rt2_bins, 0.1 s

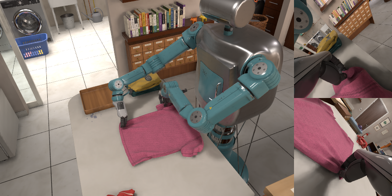R 582 -131 16, 12 0 -99, 7 100 1, 0, tips 14 45 122, 18 57 125, 4 52 123. L 300 -192 15, -1 0 -100, -7 100 0, 0, tips 12 -43 121, 20 -55 125, 4 -55 125. Base. Camera 716 799 899, -23 -76 -61, -94 34 -7

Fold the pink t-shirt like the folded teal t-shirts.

0 128 128 130 128 128 128 255 128 128 128 128 128 128 128 128 128 128 129 133 128 128 128 255 128 128 128 128 128 128 128 128 128 128 128 128
